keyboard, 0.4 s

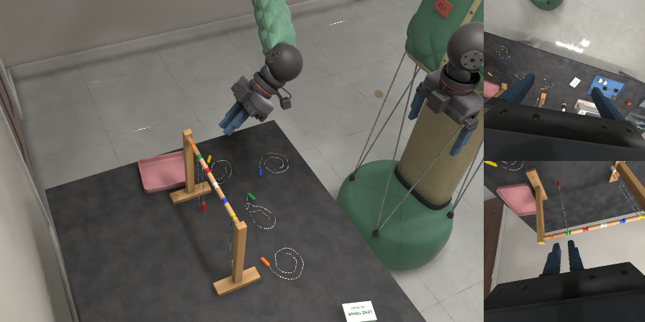R 0 832 869, -61 73 -30, 44 0 -90, 15. L 435 696 735, 0 100 0, 50 0 -86, 110. Camera 1145, 3 74 67, 100 -4 0

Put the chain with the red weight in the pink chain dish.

R> a11 f15 s13 j1 x1
